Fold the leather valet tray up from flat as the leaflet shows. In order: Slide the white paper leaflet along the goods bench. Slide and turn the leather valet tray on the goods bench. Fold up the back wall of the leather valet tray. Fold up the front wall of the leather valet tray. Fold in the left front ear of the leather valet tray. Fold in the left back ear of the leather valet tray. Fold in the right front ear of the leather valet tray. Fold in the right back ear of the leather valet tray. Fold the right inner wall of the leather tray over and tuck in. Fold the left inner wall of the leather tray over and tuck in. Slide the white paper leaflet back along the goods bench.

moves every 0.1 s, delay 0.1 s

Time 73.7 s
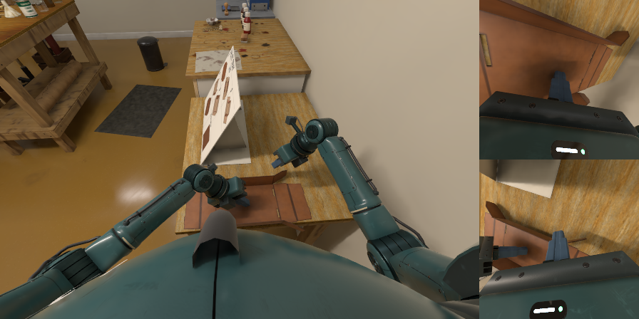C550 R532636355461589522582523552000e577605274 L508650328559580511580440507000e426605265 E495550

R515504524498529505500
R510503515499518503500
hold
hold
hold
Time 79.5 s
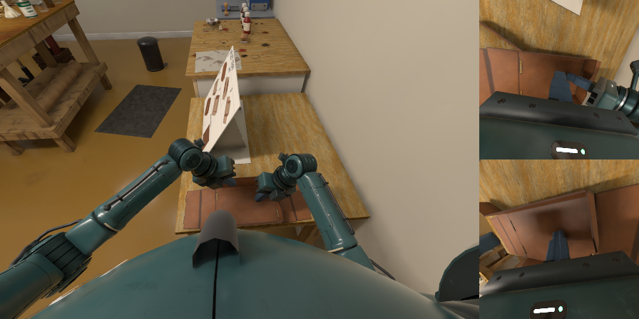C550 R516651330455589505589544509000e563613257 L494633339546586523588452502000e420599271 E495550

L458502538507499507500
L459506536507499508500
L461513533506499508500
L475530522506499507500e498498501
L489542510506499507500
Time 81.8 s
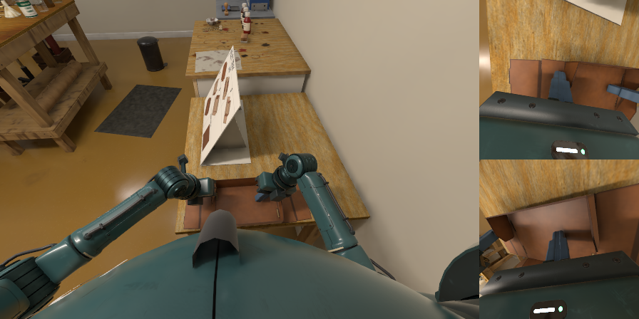C550 R516651330455589505589544509000e564613257 L480648335529588539595470497000e410601261 E495550

L532500509500500501500
L521501514
L511501514
L507501512
L509497509
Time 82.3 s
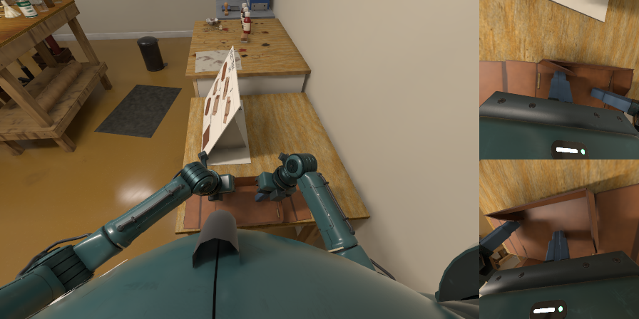C550 R516651330455589505589545509000e564613257 L492648340528588539596471497000e422603266 E495550

L505479501498500498500e498495509
L499462491496499497500
L491468475496499497500
L485483460496499498500
L483494452495499498500
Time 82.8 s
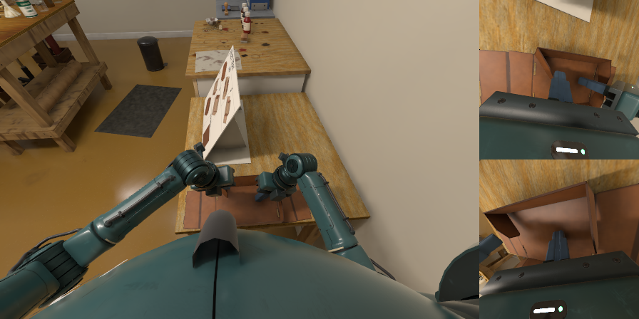C550 R516651330455589505589545509000e563613257 L491634333531588535594467500000e419601268 E495550

L482499450495499497500
L482501449495499497500
L482502450495499497500
L482506451495499497500
L484513455494499498500
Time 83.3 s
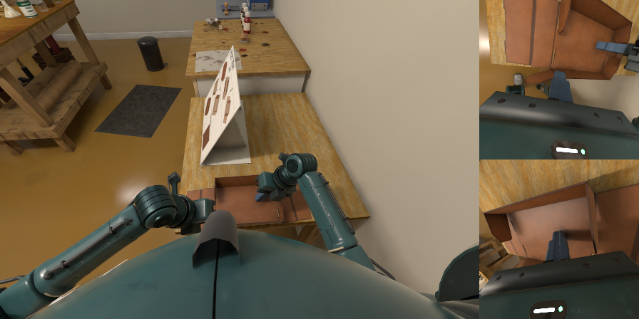C550 R516651330455589505589545509000e564613257 L481634305535589529592462504000e404602249 E495550

L491530471495499498500
L496542493495499498500e496498486
L493530522e501499509
L489510546499499499500e504499526
L496501549
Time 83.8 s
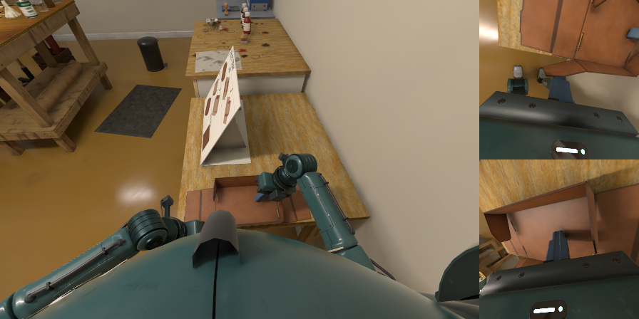C550 R516652330455589505589545509000e564613257 L476648302538590523591460508000e398600239 E495550

L507502541
L521501532
L530500523
L533500510
L533500499
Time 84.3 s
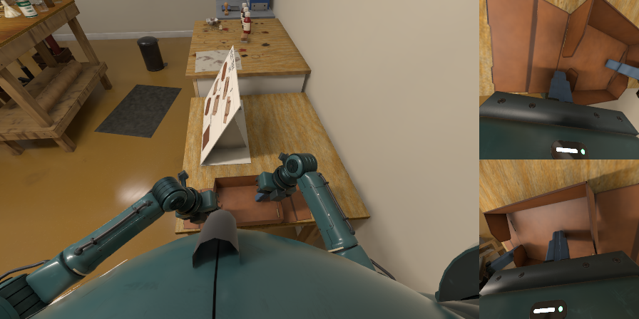C550 R516651330455589505589545509000e564613257 L485648319538590523591459509000e409603254 E495550

L528501488
L520501483
L511501488
L503501497500501500500
hold
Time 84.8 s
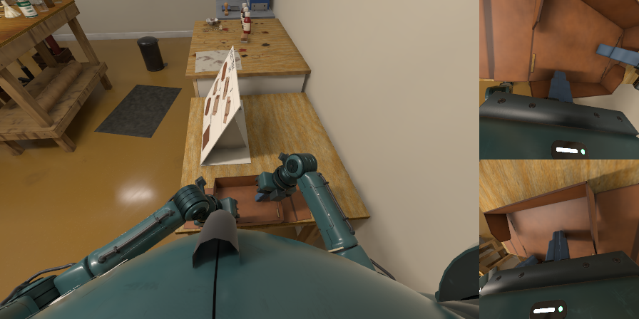C550 R516651330455589505589545509000e564613257 L497648314538590523591459509000e417607254 E495550

L500501501
L499497501500500501500
L496480503503499504500
L490464505506498508540
L476467509508498509500
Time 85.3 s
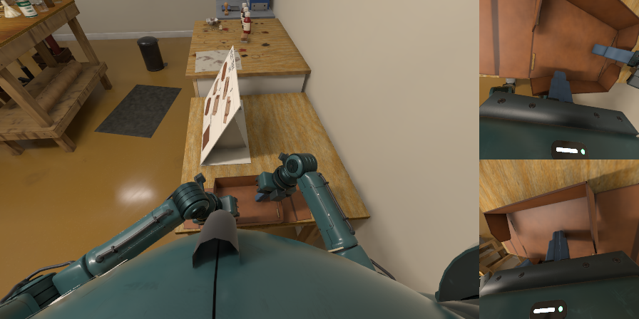C550 R516651330455589505589545509000e564613257 L495642314534590526592463508000e417606255 E495550

L462480512508498509500
L453491514507498510500e471486498
L451499514507498510500e469485495
L453507513507498509500
L457516512507497509500
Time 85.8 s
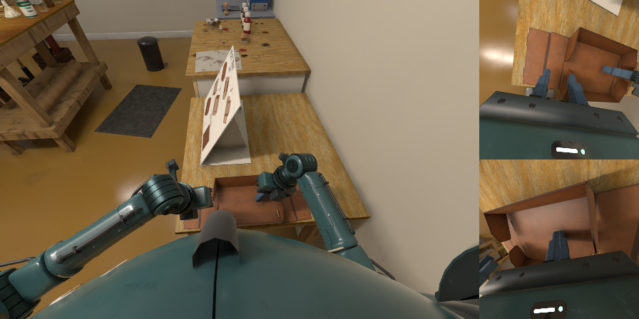C550 R516651330455589505589545509000e564613257 L473633320516590541597479507039e405600256 E495550

L470530509507497510500
L484540505506498510500
L495534502504499506500
L500521501
L500510501
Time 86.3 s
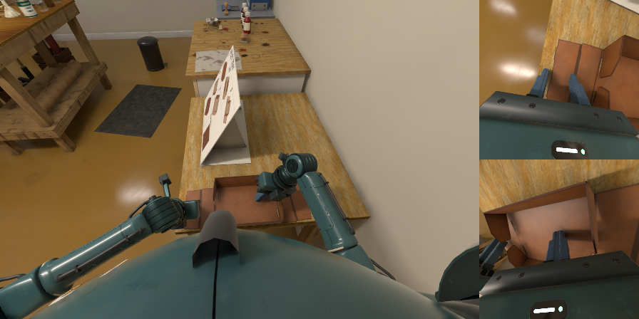C550 R516651330455589505589545509000e564613257 L461649323502586551599492510040e401600249 E495550

hold
hold
R499513500 L505505502
L510504503499501499500
R499514500 L513504503
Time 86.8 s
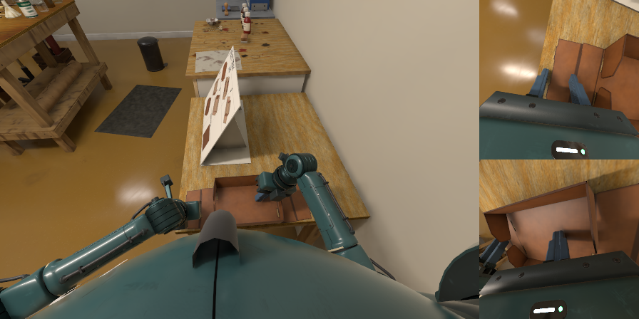C550 R516651331455589505589544509000e564613257 L462649323500586551599494510041e402600249 E495550

L512504503
L510503502
L511502502
L511500502
L511498502
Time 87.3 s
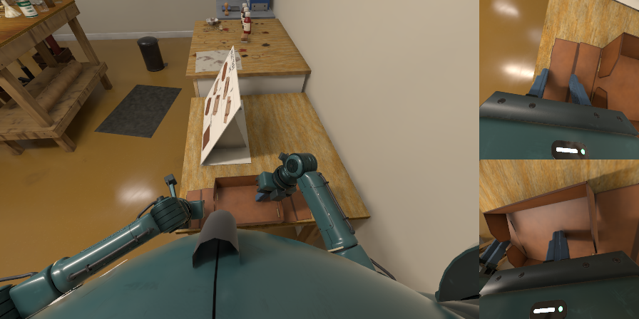C550 R516651330455589505589544509000e564613257 L464649324499586551599495510042e404601250 E495550

L511496502
L511493502
L512490502
L513489503e501498507
L515488503
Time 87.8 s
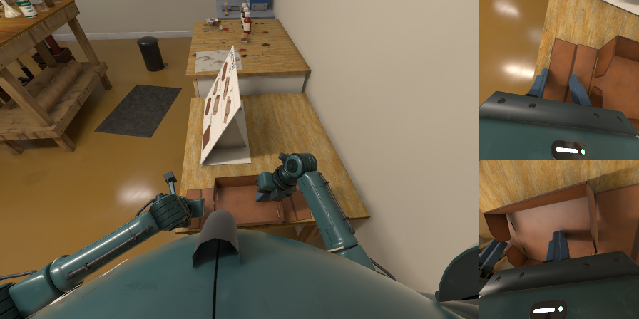C550 R516651330455589505589544509000e564613257 L464646324499586550599495510042e404601251 E495550

L516488503
L516491503
L507493502
R500514500 L504496501
hold
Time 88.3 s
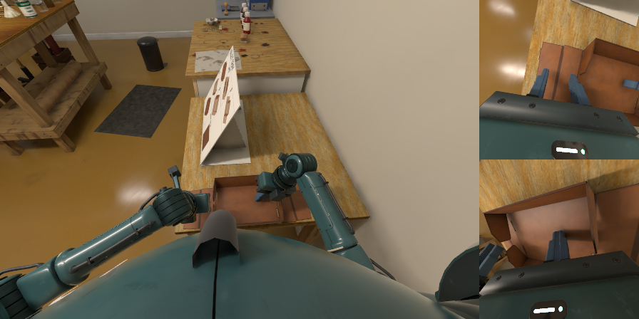C550 R516651330455589505589544509000e563613257 L469640324502586551599492509040e406601254 E495550

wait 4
L499501502
hold
hold
hold
L486508501
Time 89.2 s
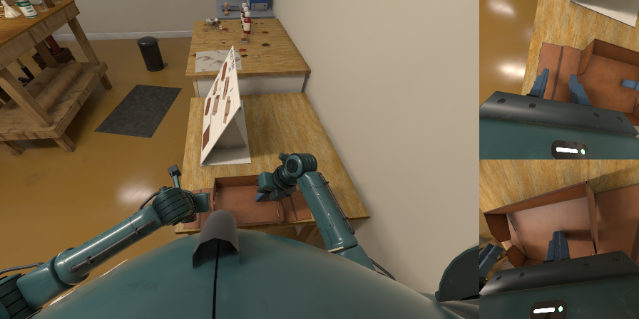C550 R516651330455589505589545509000e563613257 L469640324503586551599492509040e406601254 E495550

L473515500
L479519499
L492520500
L499515501
L502508502
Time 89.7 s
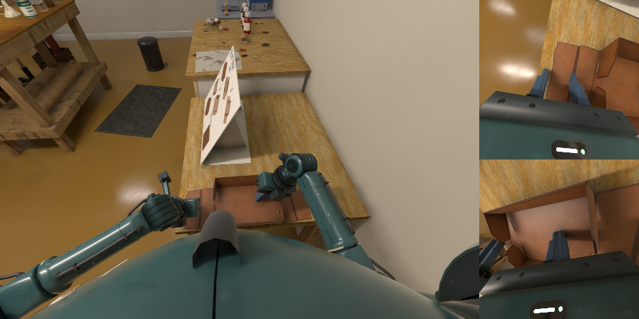C550 R516651330455589505589544509000e564613257 L461647324503586551599492509040e401600249 E495550

L506504502
L510503502
L510503502
hold
hold
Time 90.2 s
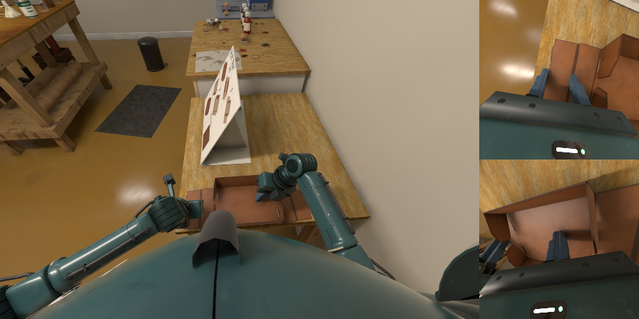C550 R516651330455589505589544509000e564613257 L463649324501586551599493510041e403601250 E495550

L507502502
L508501502500500496500
L508500502
L508499502500501496500
L508498502
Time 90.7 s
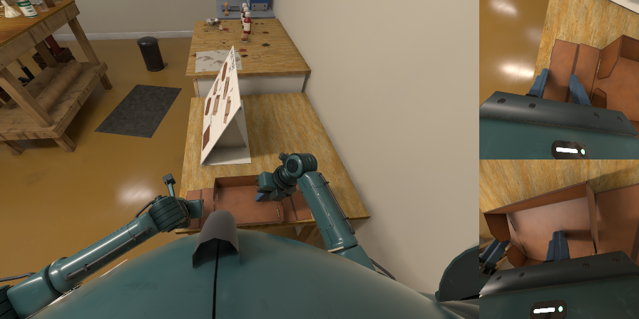C550 R516651330455589505589544509000e564613257 L463649324501586551599493511042e404601250 E495550

L508496502
L509495502
L509495502
L509496502
hold
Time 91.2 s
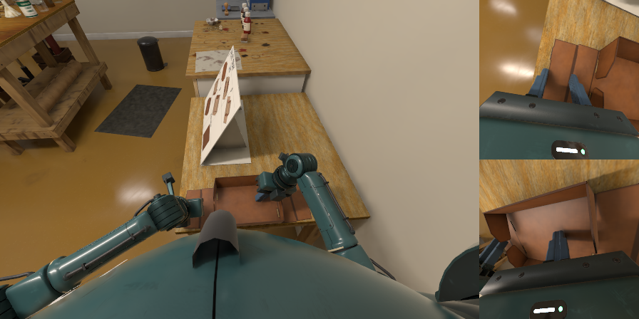C550 R516651330455589505589544509000e564613257 L464647324501586551599492511042e404601250 E495550

hold
L508500502
hold
L509497502
L509495502
L510493502
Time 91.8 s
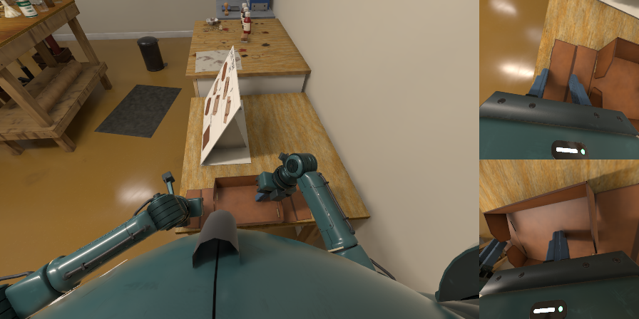C550 R516651330455589505589544509000e564613257 L464646324501586551599492511042e404601250 E495550

L511492502
L512492502
L512493502e502499506
L506493503
L506493502
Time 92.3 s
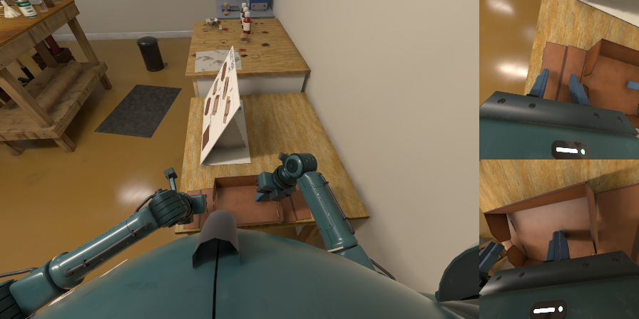C550 R516651330455589505589545509000e563613257 L467642324504586551599490510040e404601252 E495550

L505496502
hold
hold
hold
R490507480497499488500 L497503494500500498500
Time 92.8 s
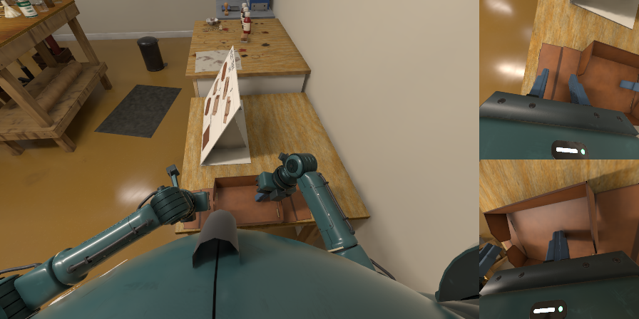C550 R516651330455589505589545509000e564613257 L469640324504586551599490510040e406601254 E495550

R480500460495498479500 L495504488500500497500
R476500453496499485500 L494504485500500496500
R479501460 L495503484500500496500
R488501469 L495503484500500496500
R497501477 L494504485501500496500
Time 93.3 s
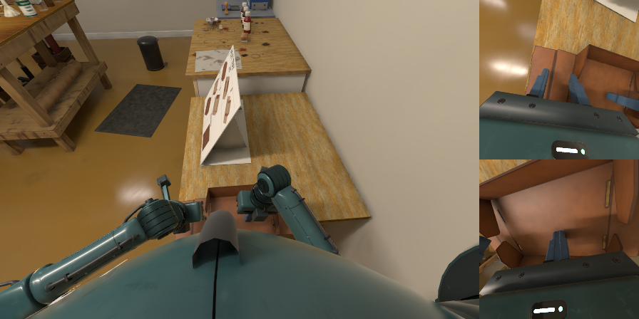C550 R506651311474597500596526509000e558615250 L467641317510585551598483509040e400600247 E495550

R501501483 L494505485501500497500
R503500490500500501500 L495504485500500497500
R510499512501500505500 L495504484500500496500
R518498534502501510500 L494504484500500496500
R521498543503502513500 L495504485500500496500
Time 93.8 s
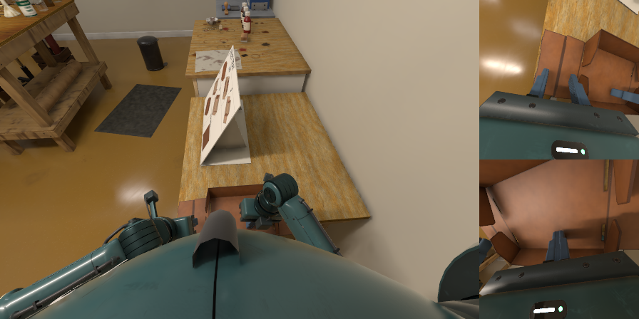C550 R509651310469595501595531509000e561615244 L463644308516584552597476509040e394596237 E495550

R520499542503502512500 L495504486500500496500
R513506526502501507500 L497503491
R505514508
R501513501501500500500
L500501501
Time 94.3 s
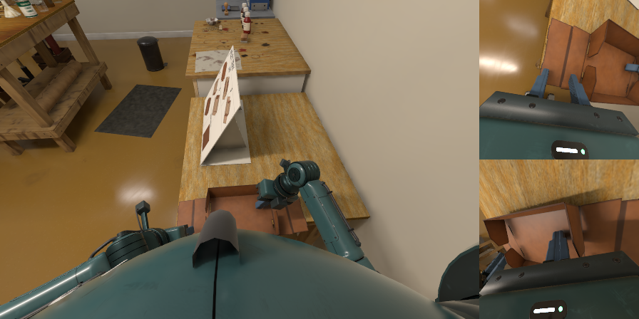C550 R516652324455589505589545509000e565614252 L462645304519583552596472509040e390593232 E495550

hold
hold
L490503495
L482506490
L488511493500499500500
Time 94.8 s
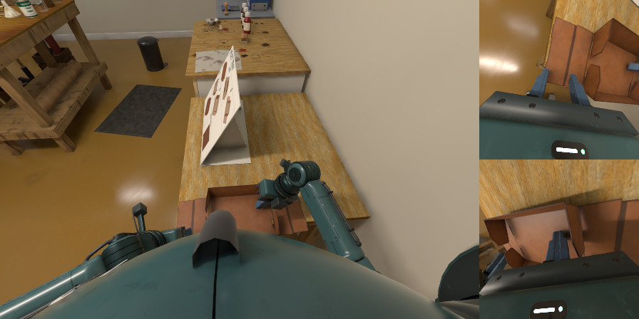C550 R516651324454589505589545509000e565614251 L459646302519583552596473509040e388592231 E495550

L499514499
L507510502e506506503
L511503502
L509500502
L509499502
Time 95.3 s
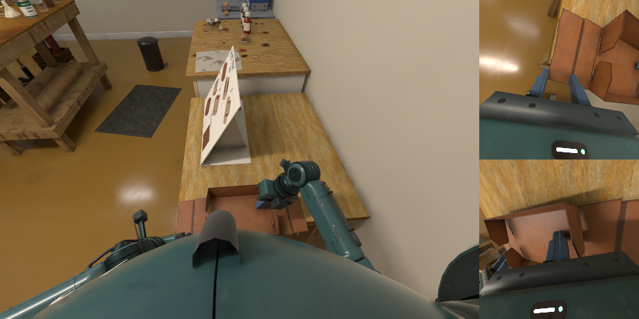C550 R516652324454589505589545509000e566614251 L459650301518583552596473510041e388592230 E495550

L509496502500501500500
L509493502500502500500
L510491503500502501500
L511489503500501502500
L512488503500501502500
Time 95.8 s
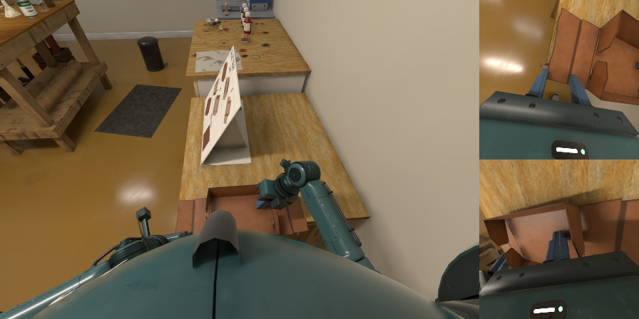C550 R517652324455589505589545509000e566614252 L460647301513584552597478510042e391594231 E495550

L513489503500502502500
L515491503499502502500
L515493504499501501500
L511497503500501500500
L507502503
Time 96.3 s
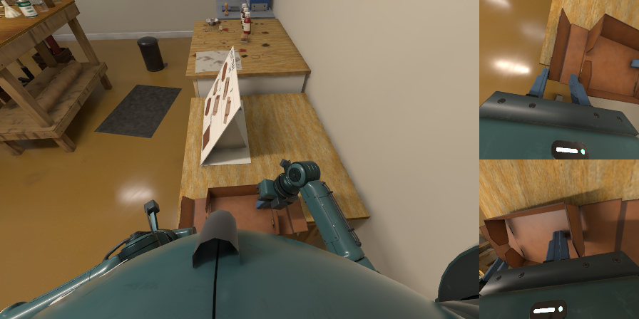C550 R516652324455589505589545509000e566614252 L464641301507585551598486510041e395598235 E495550

hold
hold
L487498506499501503489
L469494511498501508500
L458498520498501511500
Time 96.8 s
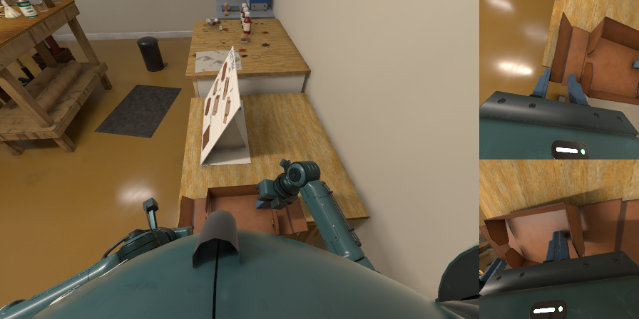C550 R516652324454589505589545509000e565614251 L460640303503586551599490510030e395598235 E495550

L457509526498500511500
L472522524499500507500e495494509
L490530516
L503521509
L510506504
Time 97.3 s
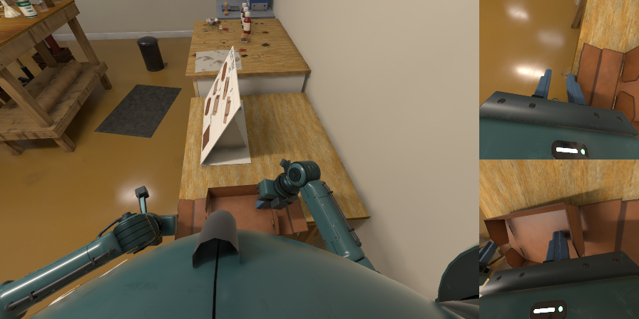C550 R516651324454589505589545509000e566614251 L446649313492587550599503509030e391593240 E495550

L510497502500500498500
L508494501500500497500
L510492502500500496500
L514491502500500496500
L519492503500500494500
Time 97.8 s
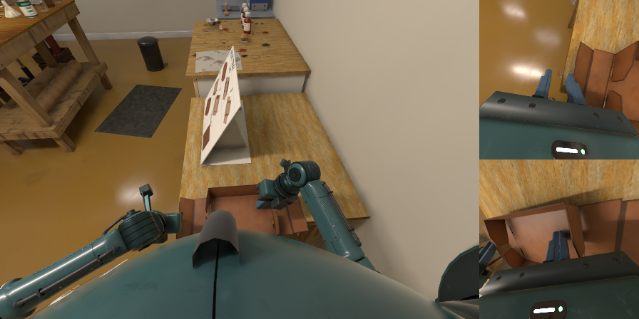C550 R516652324455589505589545509000e566614252 L450646314496586550600499510029e393595241 E495550

L523495503501500491500
L523494503501500487500
L521490502501500483500
L521489503502500482500
L523490503502500482500
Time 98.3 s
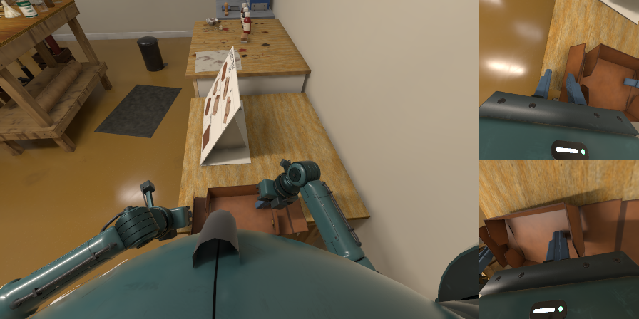C550 R516651324454589505589545509000e566614251 L461640314515584552597476509030e394596240 E495550

L525492503501500483500e499500497
L525496504501500484500
L524499504501500486500
L522501503501500489500
L518503503500500493500
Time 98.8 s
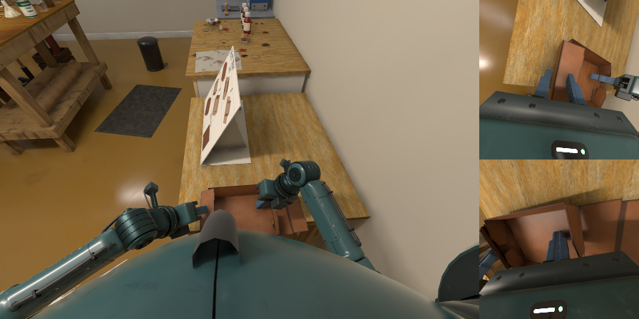C550 R516651324454589505589545509000e566614251 L474637316539574554586449508030e395597238 E495550

L514504502500500498500
L505502502500500505500
L496501501499500510500
L493501501498501511500
L493503501498501509500
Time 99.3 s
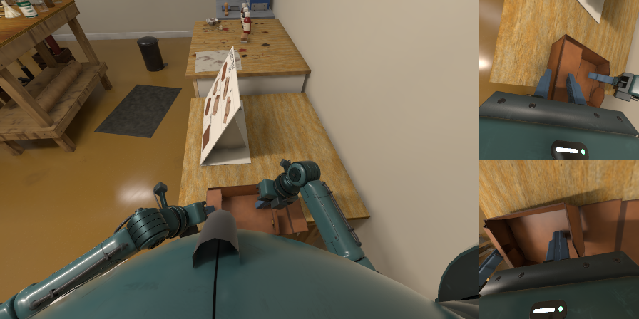C550 R516651324454589505589545509000e566614251 L477637316535576554588453508030e399601239 E495550

L495506501499500507500
L497510501499500507500
L498514501499500509500
L497518501498499511500
L496517501497499509500
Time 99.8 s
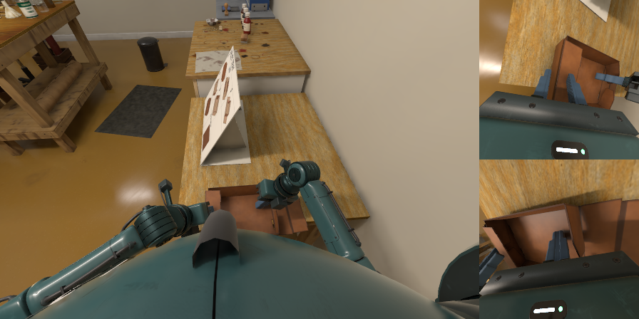C550 R516652324454589505589545509000e565614252 L476639316525580554594466508031e402602242 E495550

hold
L497505501
hold
hold
hold
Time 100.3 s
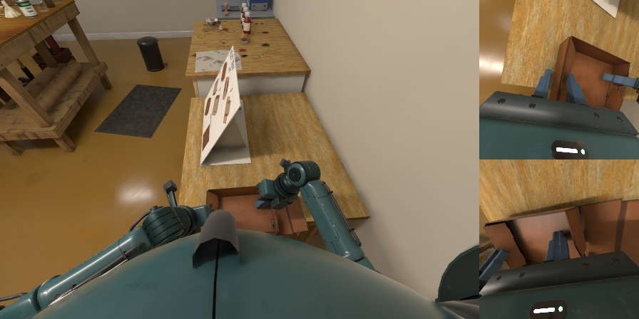C550 R516651324454589505589545509000e565614251 L476641316521582553595470509031e404603243 E495550

hold
L497505501499500502493
L498509501499500508500
L496512501498500515488
L499511501497500516500
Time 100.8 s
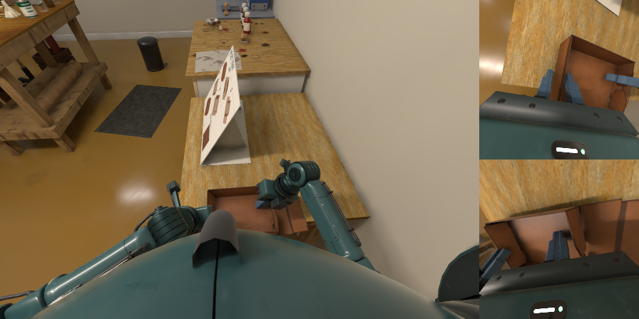C550 R516651324454589505589545509000e565614252 L477642316516583553597476508021e406604244 E495550

R501511501 L498512501497499516483e518505516
R501501500 L499510502498499514500
R498489500500499498500 L499508502499500512500
R486475501501493498500 L499508502
R471467502503487498500 L499508502499500502500
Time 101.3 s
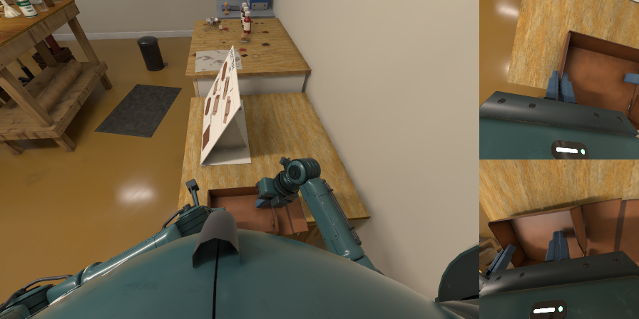C550 R515648324456589504589544510000e565614252 L478644315496586551600500509005e415607251 E495550

R461474503503484498500
R456484504502484499500
R452494504501484500500
R450500504502483500500
R450502504502483500500
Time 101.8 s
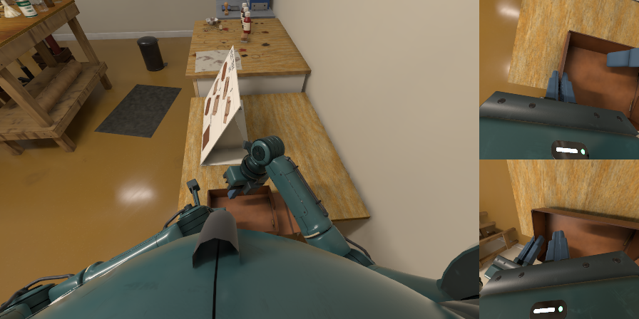C550 R492638325458590495582541539000e555610266 L478644316495586550600500510005e416607251 E495550

R455502504502485500500
R473501503501491501500
R491501501
hold
hold
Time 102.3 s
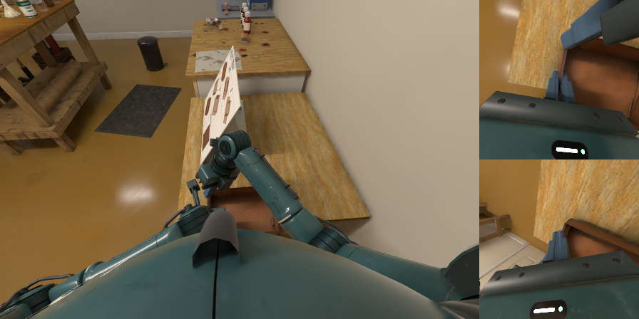C550 R476638326459590489574540554000e544605275 L478644316495586550600500510005e416607251 E495550

R501507501 L500508502499500500507
R501513501
R501513501 L500507502499500500507
R501517501500500499500
R501520501
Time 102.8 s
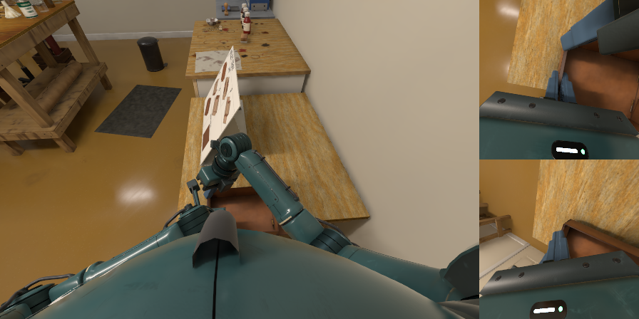C550 R476640327457590490573541555000e545606275 L478645316495586550600500510006e416607252 E495550

R500522501
R500521501 L500503502500500500507
hold
hold
R503506501 L501503501499500500513
R509492500500502497500
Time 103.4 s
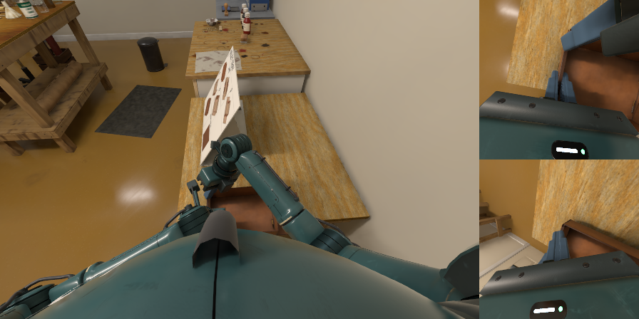C550 R476640327457590490573541555000e545606275 L478645316495586550600500510007e415607252 E495550

R525484495503506497500e513508487
R539482489506510498500 L500494500
R548491486506512499500 L500476500
R552498485506512499500 L501461502500501499480
R554500484507512498500 L509471506496502495500
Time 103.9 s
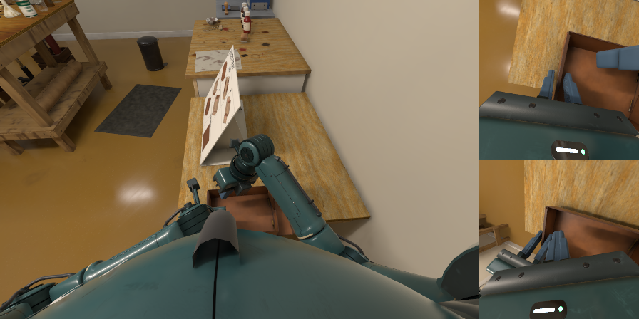C550 R492634322460591501581535547000e555611265 L478641316495587550600500510020e416607252 E495550

R553500484507512499540 L517489510492502490500
R553500485507512500500 L521498512491502488500
R553500485507512500500 L521501513491502487500
R553500485507512500500 L519506510491502487500e506499508
R552501485507512500500e529489449 L516512507490502487500
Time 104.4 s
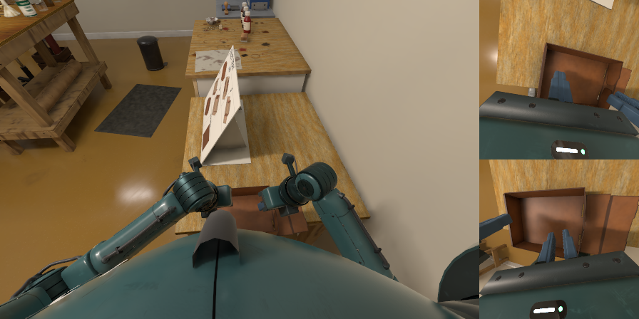C550 R522634314464590523591529531020e576613241 L487634321513592538598483507000e421607258 E495550

R551505486507511500500e524485447 L511518504490503487500
R548512487507511501500 L506522500490503487500
R535528491507512502500 L503523497490502488500
R522540496507511502500 L502522497491502489500
R511529498505507501500 L501523498494501493500
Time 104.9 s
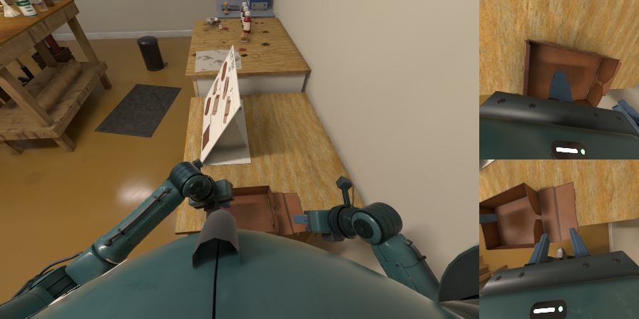C550 R548640307469585542595527514040e588605213 L492643322537591519592461508000e422607257 E495550

R503510499 L500521500
L501512500
L500508500
hold
hold
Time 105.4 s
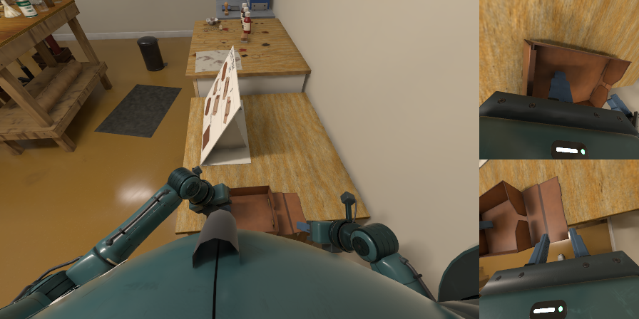C550 R551647306472583548596528509040e586603207 L492650322543589514589456509000e422608256 E495550

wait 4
R500500501
hold
hold
R500507500500501500500 L501511500
R501513501500502500500 L501513500
R501511501
R500505501
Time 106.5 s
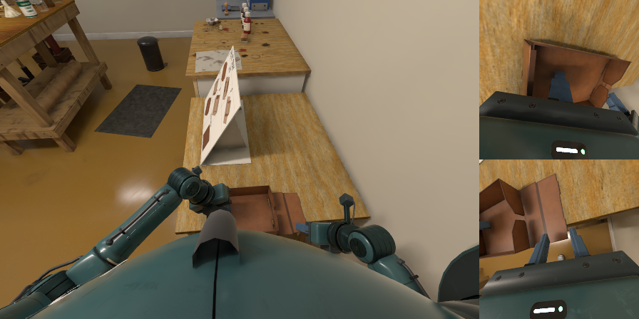C550 R551650306472583548596528508040e585603207 L493650323543589514589455509000e422608256 E495550

R500502501
hold
hold
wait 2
R495501500
R490501499
